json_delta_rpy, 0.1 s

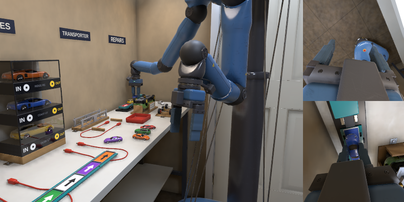R 375 -690 73, 0 0 -100, -88 48 0, 29. L 312 413 144, 14 11 -98, 29 -96 -7, 94. Base. Camera 485 1031 356, -13 -97 -19, -99 13 -1

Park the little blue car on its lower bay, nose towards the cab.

{"right": {"position": {"x": 0.0, "y": 0.0, "z": -6.5}, "grip": 0.24}}
